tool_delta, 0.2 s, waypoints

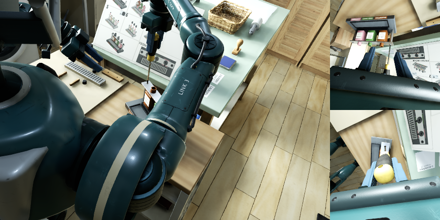R 38 464 786, -3 100 -1, 62 2 78, 33. L -136 515 721, 71 70 10, -14 0 99, 45. Base. Camera 1536, 11 69 72, 99 -16 0

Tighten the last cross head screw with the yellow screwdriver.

R499498504499501610468 L500500500499500499500 B500500500
